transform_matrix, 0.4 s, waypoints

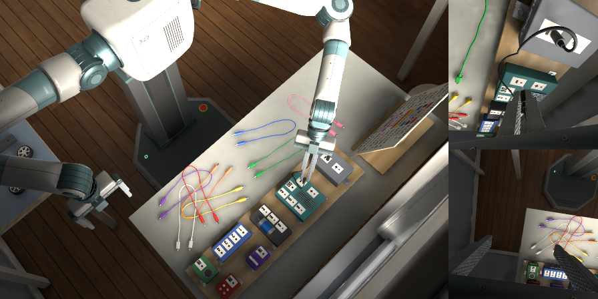R 394 -455 353, 0 0 -100, 0 100 0, 128. L 677 104 96, 29 -51 -81, 87 50 0, 11. Base. Camera 937 -375 1589, -33 21 -92, 68 73 -7
right matrix: -1.000 -0.001 -0.002 0.394 -0.001 1.000 0.002 -0.455 0.002 0.002 -1.000 0.353; gripper: 0.128
left matrix: -0.405 0.868 0.287 0.677 0.703 0.497 -0.509 0.104 -0.585 -0.004 -0.811 0.096; gripper: 0.011
base: 0.000 0.000 0.000

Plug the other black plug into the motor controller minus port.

right matrix: -1.000 -0.001 -0.002 0.394 -0.001 1.000 0.003 -0.456 0.002 0.003 -1.000 0.353
left matrix: -0.405 0.868 0.288 0.675 0.704 0.497 -0.507 0.105 -0.583 -0.003 -0.812 0.091; gripper: 0.000
